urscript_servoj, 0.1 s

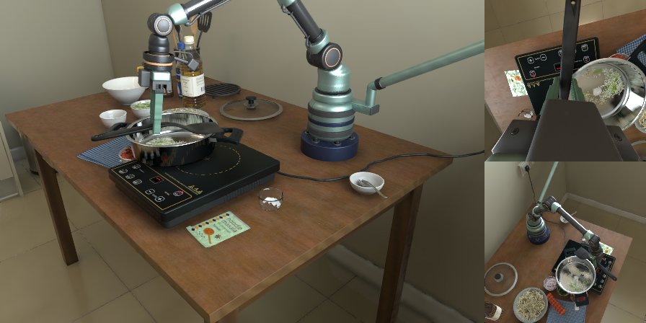R joints 12 33 77 60 5, 520 -115 191, 17 -4 -98, -30 -95 -2, 22. Camera 948 721 556, -57 -69 -45, -76 65 -3
servoj([0.2179, 0.5745, 1.3388, 1.0546, 0.0924])
rq_move(186)

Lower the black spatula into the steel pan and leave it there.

servoj([0.3210, 0.5550, 1.3474, 1.0206, 0.0667])
rq_move(254)
